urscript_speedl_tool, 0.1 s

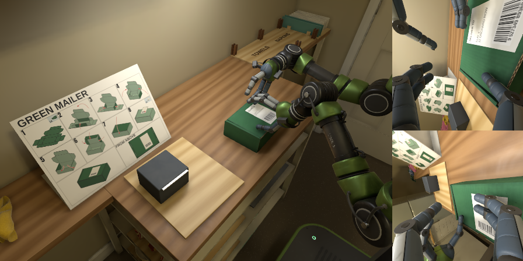R 214 580 819, -58 64 -50, 46 77 44, 60, tips 0 -39 145, 12 38 146, -12 38 146. L 217 586 721, -69 43 58, 33 90 -28, 92, tips 0 55 146, 12 -54 146, -12 -54 147. Base. Camera 720, 1 68 73, 100 -1 0

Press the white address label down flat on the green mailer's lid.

speedl(in_tool([-0.032, 0.015, 0.084, 0.00, 0.00, 0.00]), a=5) # right
rq_move(134) # right
set_thumb([0.000, 0.000, 0.000]) # right
set_index([0.000, 0.000, 0.000]) # right
set_middle([0.000, 0.000, 0.000]) # right
speedl(in_tool([0.000, 0.000, 0.000, 0.00, 0.00, 0.00]), a=5) # left
rq_move(6) # left
set_thumb([0.000, 0.000, 0.000]) # left
set_index([0.000, 0.000, 0.000]) # left
set_middle([0.000, 0.000, 0.000]) # left
set_base([0.000, 0.000, 0.00])
